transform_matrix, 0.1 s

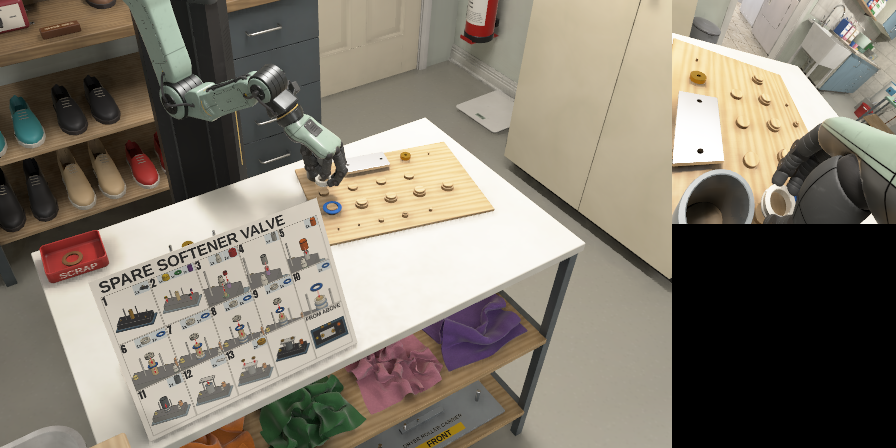R 278 493 64, 0 0 -100, 24 97 0, 31, tips 19 31 148, 30 80 150, 8 81 149, -13 49 74. Base. Camera 1536 791 1042, -73 -16 -66, -20 98 -1
matrix: -0.970 0.244 0.000 0.278 0.244 0.970 0.003 0.493 0.001 0.003 -1.000 0.064; gripper: 0.031; thumb: 0.019 0.031 0.148; index: 0.030 0.080 0.150; middle: 0.008 0.081 0.149; ring: -0.013 0.049 0.074
base: 0.000 0.000 0.000

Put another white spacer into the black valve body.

matrix: -0.970 0.244 -0.002 0.279 0.244 0.970 -0.001 0.492 0.001 -0.002 -1.000 0.097; gripper: 0.016; thumb: 0.021 0.051 0.142; index: 0.029 0.070 0.148; middle: 0.007 0.070 0.146; ring: -0.013 0.049 0.071
